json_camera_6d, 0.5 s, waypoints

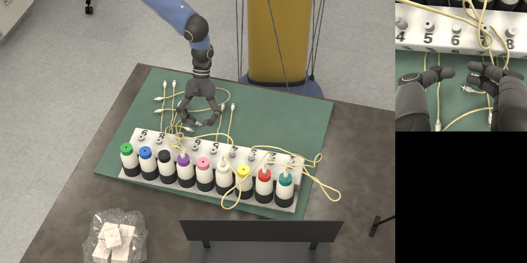R 2 -25 1948, -5 94 35, -96 -15 24, 22, tips 0 -23 158, 15 21 162, -15 22 160. Base. Camera 1548, -8 -64 -77
{"arm": {"position": [0.002, -0.025, 1.948], "rotation": [-0.278, 0.323, -0.904, -0.959, -0.145, 0.243], "gripper": 0.022, "thumb": [0.000, -0.023, 0.158], "index": [0.015, 0.021, 0.162], "middle": [-0.015, 0.022, 0.160]}, "base": [0.000, 0.000, 0.000]}

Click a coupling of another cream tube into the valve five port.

{"arm": {"position": [0.005, -0.048, 1.945], "rotation": [-0.278, 0.330, -0.902, -0.959, -0.147, 0.241], "gripper": 0.022, "thumb": [0.000, -0.023, 0.158], "index": [0.015, 0.021, 0.160], "middle": [-0.015, 0.022, 0.160]}, "base": [0.000, 0.000, 0.000]}
